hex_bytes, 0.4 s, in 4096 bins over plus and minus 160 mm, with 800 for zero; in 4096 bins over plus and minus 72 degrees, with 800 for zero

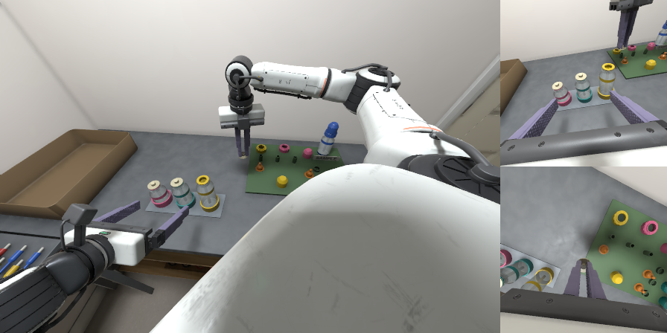R -25 387 453, 0 100 1, 98 0 18, 13. L -240 395 230, 10 57 81, 99 0 -12, 128. Base. Head -47 45. Camera 528, 0 71 70, 100 0 0

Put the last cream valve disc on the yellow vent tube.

53145169D8067F76E2EC1800800800800800800000800800800800800
